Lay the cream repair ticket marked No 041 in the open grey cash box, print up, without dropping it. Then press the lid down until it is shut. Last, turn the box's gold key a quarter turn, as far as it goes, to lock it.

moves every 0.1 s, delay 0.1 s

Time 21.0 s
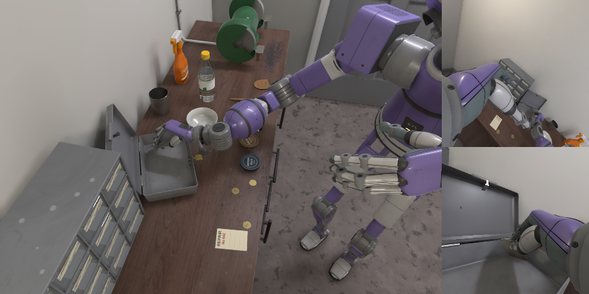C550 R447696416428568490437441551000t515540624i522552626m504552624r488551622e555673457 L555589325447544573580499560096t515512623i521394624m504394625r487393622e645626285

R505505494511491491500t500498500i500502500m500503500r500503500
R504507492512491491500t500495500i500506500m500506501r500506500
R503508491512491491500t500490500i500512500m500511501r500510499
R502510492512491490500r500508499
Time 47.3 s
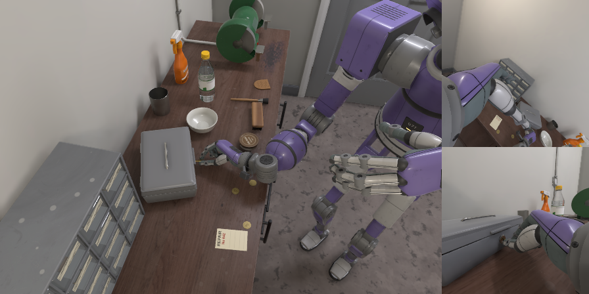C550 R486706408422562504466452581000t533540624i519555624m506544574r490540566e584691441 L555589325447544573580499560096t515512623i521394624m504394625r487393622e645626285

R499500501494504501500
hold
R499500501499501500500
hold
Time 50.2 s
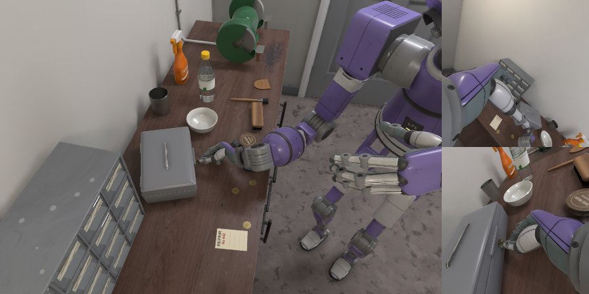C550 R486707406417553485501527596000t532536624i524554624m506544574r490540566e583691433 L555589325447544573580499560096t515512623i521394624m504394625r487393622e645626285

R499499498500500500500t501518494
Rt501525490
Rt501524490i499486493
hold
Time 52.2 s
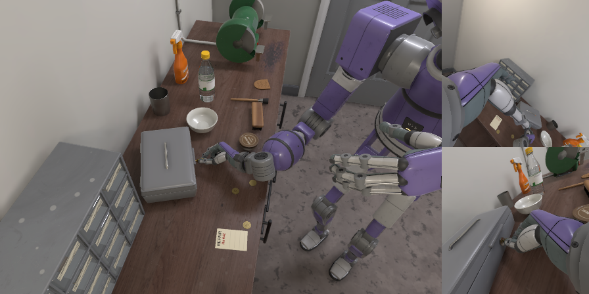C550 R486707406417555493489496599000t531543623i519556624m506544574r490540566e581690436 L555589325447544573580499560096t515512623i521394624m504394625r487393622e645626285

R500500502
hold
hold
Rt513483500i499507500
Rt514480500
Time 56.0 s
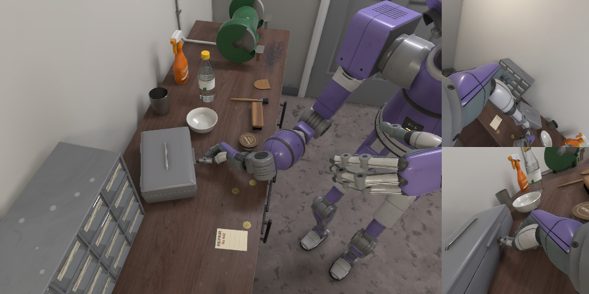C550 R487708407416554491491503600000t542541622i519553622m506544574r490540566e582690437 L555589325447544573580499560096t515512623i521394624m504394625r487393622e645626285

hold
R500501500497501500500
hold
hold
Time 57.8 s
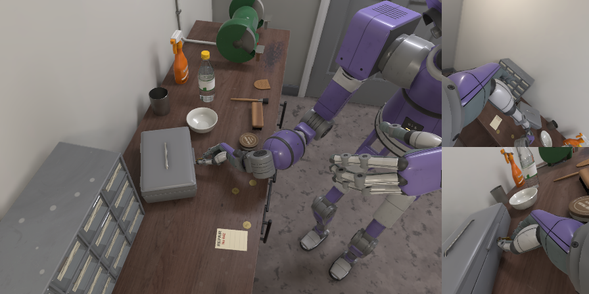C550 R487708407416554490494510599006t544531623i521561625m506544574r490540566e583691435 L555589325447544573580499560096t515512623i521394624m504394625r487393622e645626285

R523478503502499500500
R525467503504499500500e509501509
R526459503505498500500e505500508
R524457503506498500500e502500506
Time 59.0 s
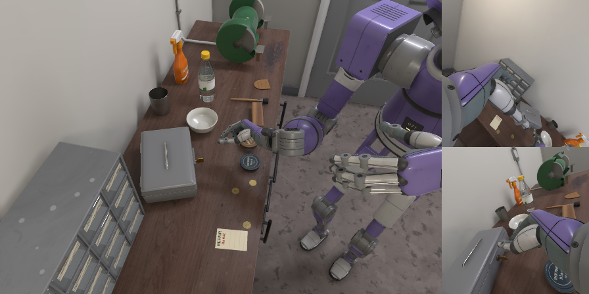C550 R504683409417555492491501600006t544531623i521561625m506544574r490540566e587691440 L555589325447544573580499560096t515512623i521394624m504394625r487393622e645626285

hold
hold
hold
hold
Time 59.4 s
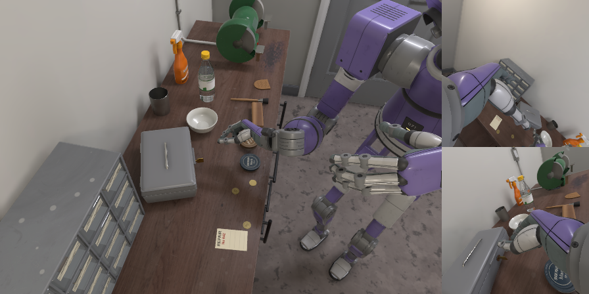C550 R504683409417555492491501600006t544531623i521561625m506544574r490540566e587691440 L555589325447544573580499560096t515512623i521394624m504394625r487393622e645626285

done
